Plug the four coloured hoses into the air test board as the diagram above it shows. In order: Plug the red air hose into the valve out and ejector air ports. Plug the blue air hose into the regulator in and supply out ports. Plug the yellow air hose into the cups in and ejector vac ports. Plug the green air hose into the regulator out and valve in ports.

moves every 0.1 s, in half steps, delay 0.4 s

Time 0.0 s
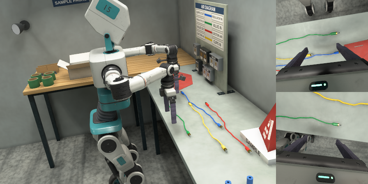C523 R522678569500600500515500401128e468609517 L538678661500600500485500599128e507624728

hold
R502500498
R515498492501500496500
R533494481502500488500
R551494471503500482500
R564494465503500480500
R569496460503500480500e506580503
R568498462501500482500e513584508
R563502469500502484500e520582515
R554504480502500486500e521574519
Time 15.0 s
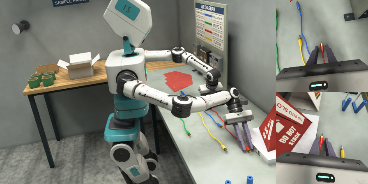C523 R603698508509576436401500485023e531637515 L585699632495590544599499513032e550622664

hold
R500478502 L500476500
R497454506500498500500 L500452500500502500500
R490432513500494500500 L493434503502508500500
R481422519498490500500e487456476 L488424510504516499500e497436520
R472420526498484500500e482450471 L483422520509526497500e490412523
R465422531498478500500e477442468 L476424527510532498500e486410526
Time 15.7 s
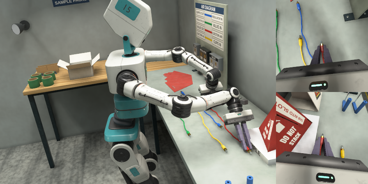C523 R603696509510576436401500485013e531636515 L585697632495590544599499513013e550621665

R460424534498478500500e474432472 L475428531511532496500e481416532
R460426536498478500500e475426478 L475430531511532496500e475418529
R462428539496478499500e474424484 L475430531510534498500e473428530
R459428542498476500500e475422492 L475430531510534498500e467428531
R458432550498476500500e474422498 L475436531510532498500e461428531
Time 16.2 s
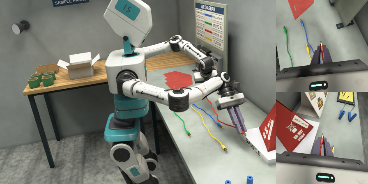C523 R597676515520575437404501472013e527624508 L581677635506587549600497493013e548603670

R457436558498478500500e476420509 L473438530511532496500e462438535
R456440566498478500500e481418519 L473444532511534496500e467454544
R454444574498478500500e480416527 L475448535510532498500e469462546
R454452580498478500500e482416538 L477454533510530498500
R453460584498480500500e491430543 L477462531510530498500
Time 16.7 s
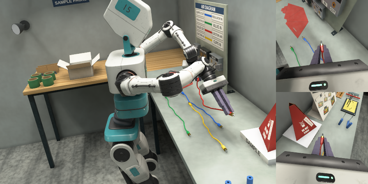C523 R586656526535573441413502450013e519603504 L574657644527582551592494461013e539581679

R453464586498480500500e492434551 L475466531509528497500
R454468588498480500500e494440554 L477468529509526495500
R454468590498480500500e500452555 L477470529509526495500
R457470584498482500500e494452556 L477472529509526497500
R465476568500486500500e482452550 L482476524506522499500
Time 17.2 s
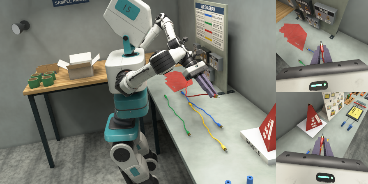C523 R573641547548571448426501433013e515581512 L567644653545575548575496434013e530571692

R476482549500490500500e484466536 L487484516504514499500
R488490525500494500500 L493492507
L500498500502502500500
hold
hold
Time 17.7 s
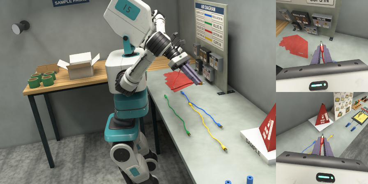C523 R561633569557569455438500421013e512566527 L561636661559570540556499417013e522567706

hold
B500500501
B500500509
B500500525
R500500502 L498500502 B500500541
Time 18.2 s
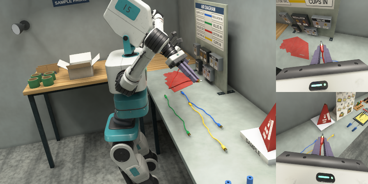C523 R559632572558569457440500420013e511564530 L561635662560570539554500416013e521567708

R501500504 L497500504 B500500554
B500500562
R500500502 B500500565
L500500500500498500500 B500500562
B500500554
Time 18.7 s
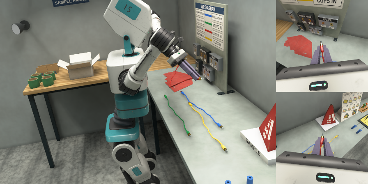C523 R563632582562569462448500415013e517564533 L556635671557570544561500421013e515567712

B500500541
R500500498 B500500525
hold
R501500496 L503500496
hold
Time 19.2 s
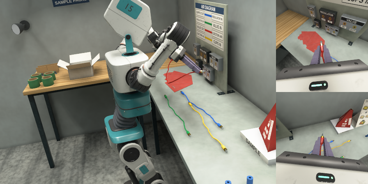C523 R570632607568569477468500405013e536564550 L542635692545570556578500438013e492567722

hold
L500500502500502500500
hold
hold
R504504513500496502500 L513514506497508504500
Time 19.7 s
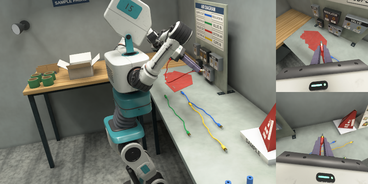C523 R570632609569569479471500404013e539564553 L541635694543570558580500440013e488567723

R510508526500490502500 L530530513497516506500
R516512543500486502500 L545544521495524509500
R519516551501482504500 L555554525492530511500
R519516560501480504500 L561560527492534511500
R519516564501480504500 L563562528492534513500
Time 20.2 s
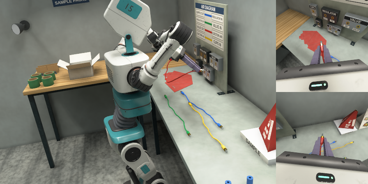C523 R571632611569570481473500404013e540565553 L543637695545571555577501436013e488568725

R519518574501480504500 L565562528492534513500e487552545
R517518586501480504500 L567562528492534511500
R514516595501482504500e510510564 L565560528492532511500
R513514603501484504500 L563560528492530511500
R510514607502484502500 L559556527493526509500
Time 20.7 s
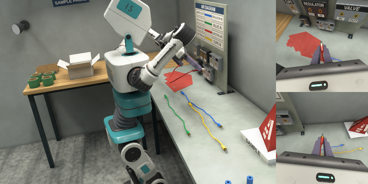C523 R576637627568573493490500401013e545568560 L558653702548580536555504417013e488583739

R510516607502484502500 L557552525493524507500
R510514607502484502500 L557552523493524507500
R513514599502486502500 L557550523495524507500
R527516573502490502500 L558540519497516506500e532520487
R540518541 L557528513498508502500
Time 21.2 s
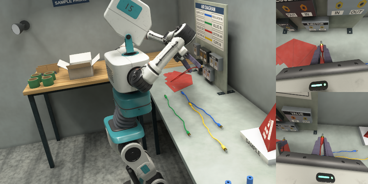C523 R579641654566575503506499400013e548572578 L576669709547587517530502404013e488596746

R538514516 L544516505
R527508506 L528510502
R514504502 L514504502
R506502499 L506500501
R504500499 L504498501
